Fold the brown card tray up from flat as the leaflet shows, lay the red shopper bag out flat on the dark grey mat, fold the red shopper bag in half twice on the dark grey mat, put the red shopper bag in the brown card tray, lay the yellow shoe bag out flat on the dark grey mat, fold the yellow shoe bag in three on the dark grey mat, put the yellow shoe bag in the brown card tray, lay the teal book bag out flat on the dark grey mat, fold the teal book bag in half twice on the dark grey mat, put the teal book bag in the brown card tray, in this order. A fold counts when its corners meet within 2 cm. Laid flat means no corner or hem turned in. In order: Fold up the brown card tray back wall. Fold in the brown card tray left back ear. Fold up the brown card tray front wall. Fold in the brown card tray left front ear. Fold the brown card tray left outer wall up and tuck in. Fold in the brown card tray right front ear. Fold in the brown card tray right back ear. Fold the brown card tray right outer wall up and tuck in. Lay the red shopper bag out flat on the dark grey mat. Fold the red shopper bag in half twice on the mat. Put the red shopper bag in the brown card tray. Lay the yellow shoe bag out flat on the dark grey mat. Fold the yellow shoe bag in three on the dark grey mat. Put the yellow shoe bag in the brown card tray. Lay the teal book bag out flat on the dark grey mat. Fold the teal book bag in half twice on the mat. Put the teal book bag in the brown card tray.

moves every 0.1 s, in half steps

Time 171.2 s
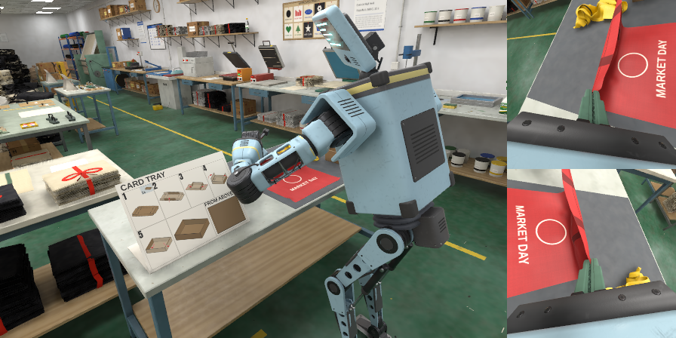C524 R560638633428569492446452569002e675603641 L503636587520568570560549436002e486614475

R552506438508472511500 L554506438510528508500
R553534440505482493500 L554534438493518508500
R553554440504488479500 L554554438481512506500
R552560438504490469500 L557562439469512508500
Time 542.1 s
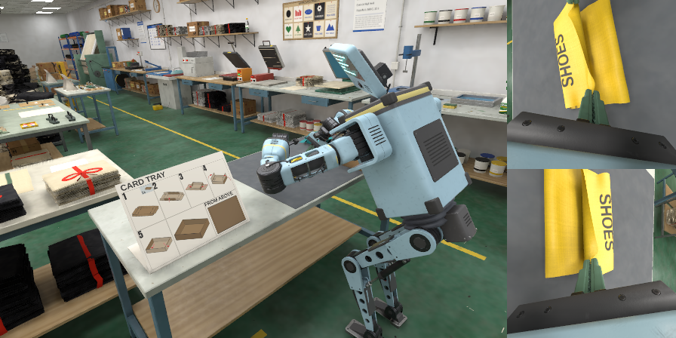C524 R565660646441580509428442539002e664612681 L532659610510586551531546417002e510623507

R539536463527496480500 L540536459478508521500
R534528468521498485500 L535530464483506516500
R528520476514498489500 L525522474488504513500
R514510489 L512512487493502506500
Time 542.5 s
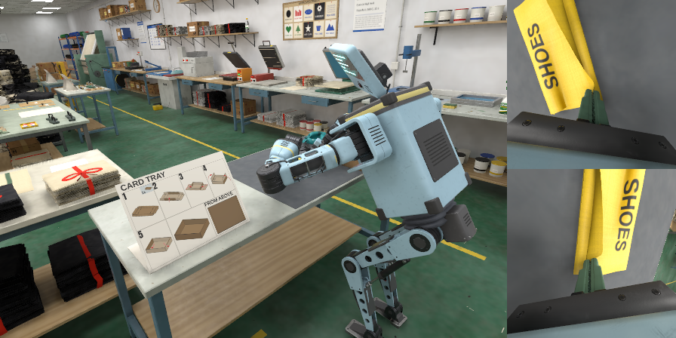C524 R572667638450584521421445528002e657612679 L539666602500592540521539410002e510625510

hold
R500502500
hold
hold
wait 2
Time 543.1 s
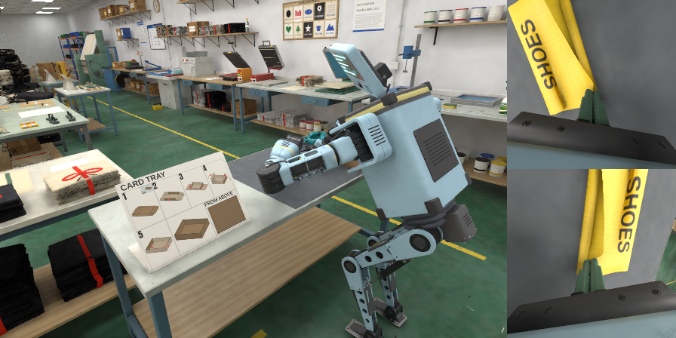C524 R573667638450584521421446528002e657612679 L540666602500592539521538410002e510625510

R485466515479504515500 L485466515517494482500
R468430531459508529500 L468430533532488467500
R460420543454508532500 L456418542537486462500
R454426546457506529500e554494513 L449426547536486466500
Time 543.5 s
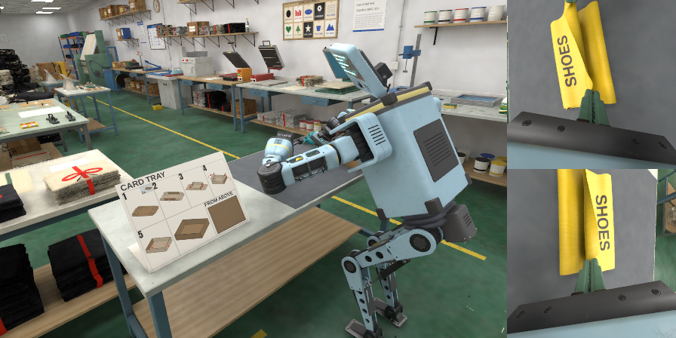C524 R567656644438578504431443545002e668612682 L534654607514583555536547419002e510622503

R445436552465506526500e528492506 L442438555531488471500
R440444557472506522500 L437446560524488477500
R441462559475510515500 L435462562514484479500
R441480559473514510500 L435482562506478480500
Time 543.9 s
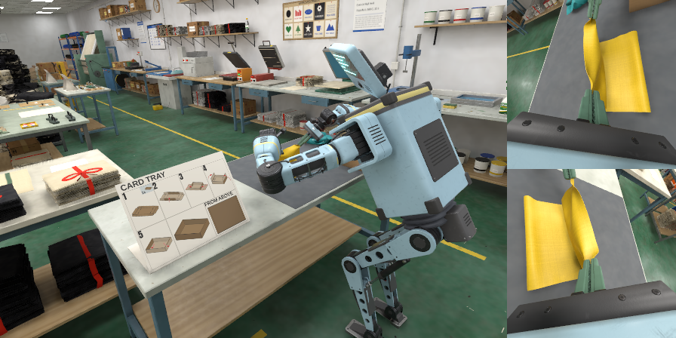C524 R555644656426567491443445562002e670611682 L521643620522568569553551432002e510623506

R441508559474522501500 L437510560492468483500
R442532557473530496500 L438534558476456483500
R445546552472534492500 L444548555468448482500e497496582
R451550549473536487500 L449552549464446483500
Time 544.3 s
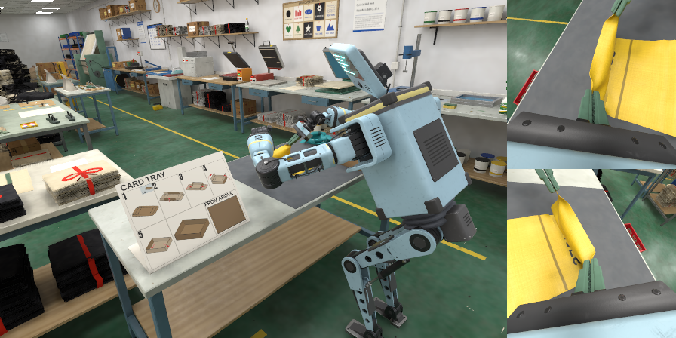C524 R542649668426566492457462582002e660616679 L508649633512575565578534447002e509624522

R458552542473536487500 L454550542462446483500
R463548536473536487500 L459548539462448483500
R466544534475534487500 L464544534467452487500
R468538531477530488500 L468540531471456488500
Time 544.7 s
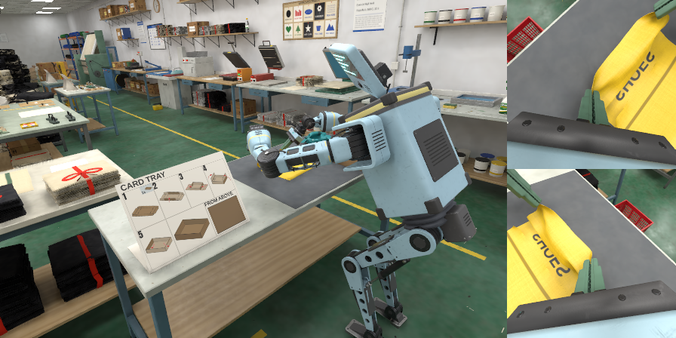C524 R533659677431572496478484596002e648619674 L499659642502589545596511474002e512622542

R471532527482524492500 L470534531475464489500
R472526524486520493500 L474528530478470492500
R474522522489518494500 L475524528482474493500
R475518519489516494500 L479520525485478495500
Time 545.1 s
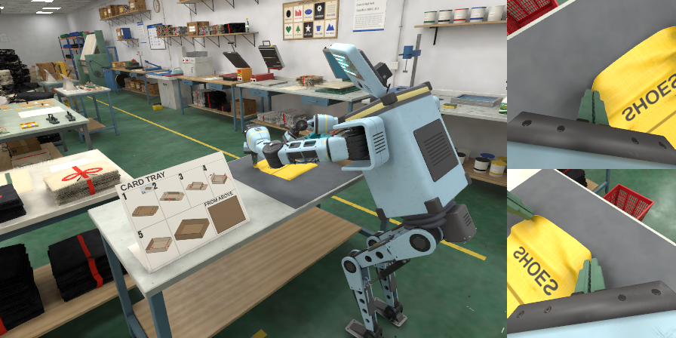C524 R527665683435576498493497600002e638620667 L493665649500596529600501497002e519619560

R484510511 L487512515491486496500
R495502503
hold
L500500498
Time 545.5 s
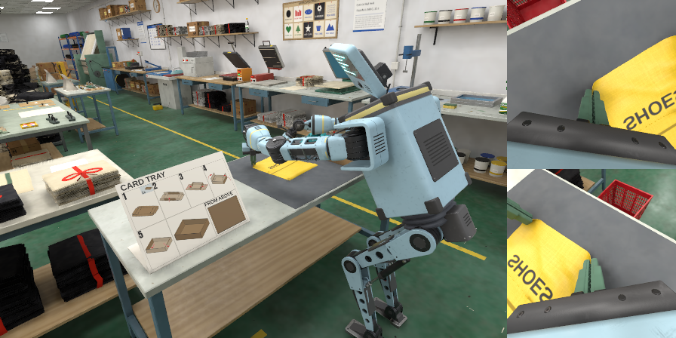C524 R525667684436577498497500600002e635619665 L491667651500597525600499503002e522618566

hold
R500500500498500500510 L500502500500500500510
R500500500498500500507 L500500500500500500507
hold
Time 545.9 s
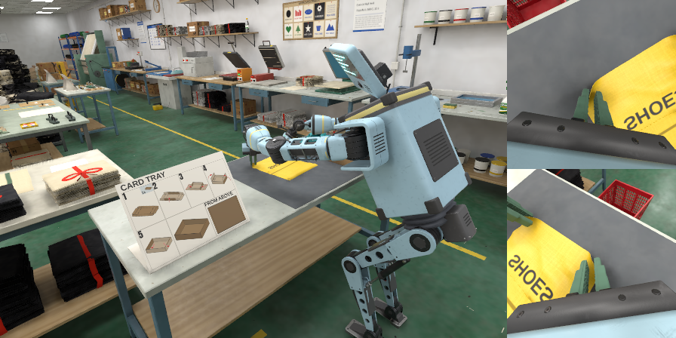C524 R525667684436577498497500600007e635620665 L491667650500597526600499503011e522618565

hold
R500500500500500500506 L500500500500500500506
hold
hold
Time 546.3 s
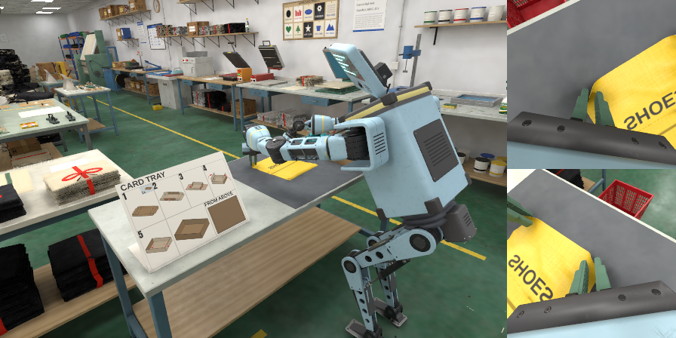C524 R525667684436577497497500600013e635620665 L491667650500597526600499503014e522618565

hold
R500500502500502500503 L498500500
R500500512 L488500500
R499500525 L476500501
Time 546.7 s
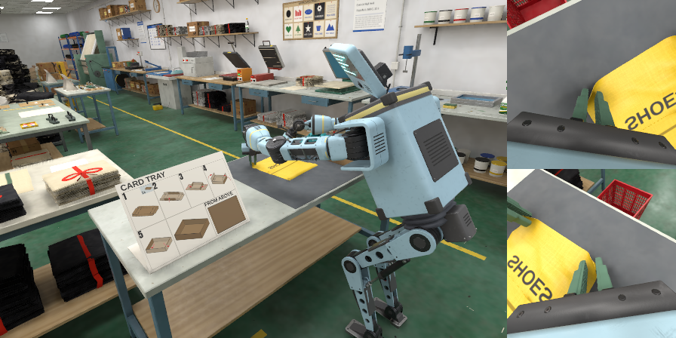C524 R525667685436577498497500600016e635620664 L490667650500597525600499503014e522617566

R498504529 L471504500500500500503
R499506527 L473506497500500502505
R499476513 L485478499
R500440498502500500503 L500442500
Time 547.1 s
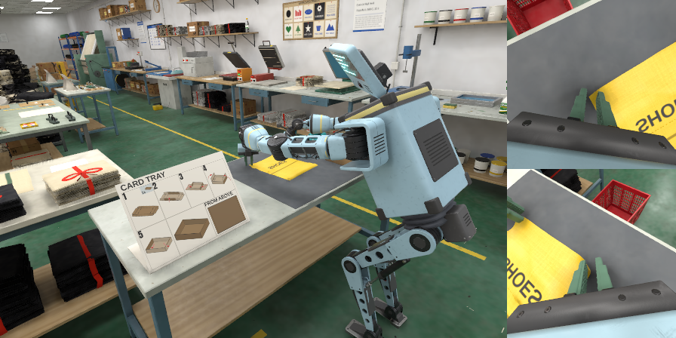C524 R525666690436577498497501600016e632618663 L485666650500597526600500503019e523615569

R509432486502498498500 L515428493500502500500
R519446474501498494500 L529444482498504500497
R533468461503498487496 L543468471498508500500e467502448
R544492446505496483500 L557492458496512501500
